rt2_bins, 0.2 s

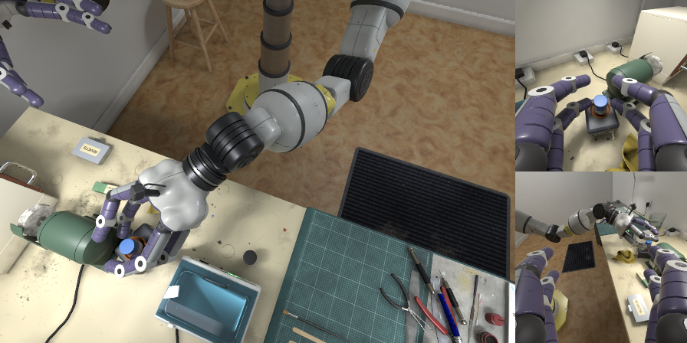R 715 -324 275, 18 93 -33, 97 -22 -8, 202, tips 29 -117 235, 29 116 235, -29 116 235, -29 -116 235. L 1054 -80 128, 71 -57 -42, -63 -78 0, 45, tips 29 35 235, 29 -35 235, -29 -35 234, -29 35 234. Camera 1024 222 682, -36 -12 -92, -29 96 -1

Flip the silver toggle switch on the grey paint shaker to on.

0 128 128 128 128 128 128 0 128 128 128 128 128 128 128 128 128 128 128 128 126 130 129 128 128 128 198 128 128 128 128 128 128 128 128 128 128 128 128
